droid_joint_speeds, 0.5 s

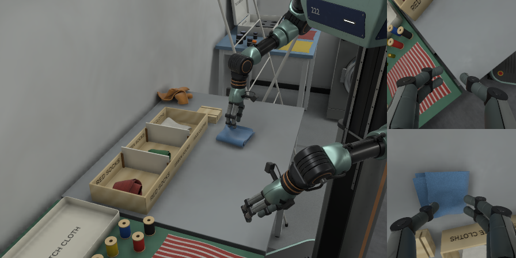R joints -40 32 115 26 -68 -25, 219 -343 86, 6 3 -100, 78 62 7, 44, tips 0 -31 146, 12 30 146, -12 30 147. L joints -12 5 99 31 -67 -5, 426 170 107, 34 -41 -85, -94 -8 -33, 30, tips 0 24 146, 12 -23 147, -12 -23 147. Torso joints 940. Base. Camera 854 811 800, -32 -81 -50, -93 37 -1

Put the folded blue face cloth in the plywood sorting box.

[0.52, -0.64, -0.28, -0.73, -0.74, -0.30, 0.71, 0.000, 0.011, -0.002, 0.000, -0.005, 0.000, 0.000, -0.006, -0.002, 0.00, 0.00, 0.00, 0.00, 0.00, 0.00, 0.76, 0.000, 0.000, 0.000, 0.000, 0.000, 0.000, 0.000, 0.000, 0.000, 0.000, 0.000, 0.000, 0.000]
